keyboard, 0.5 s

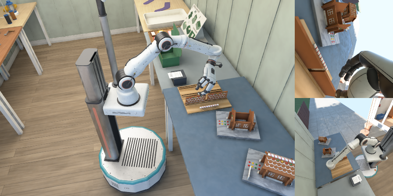R 288 1084 1213, -63 76 -15, 19 -4 -98, 37, tips 21 37 176, 34 96 178, 9 96 178, -14 57 94, -30 55 85. Base. Camera 1218, -5 68 73, 100 8 0

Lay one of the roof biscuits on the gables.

> a5 f11 x10 thumb 0 6 0 index 0 -6 0 middle 0 -5 0
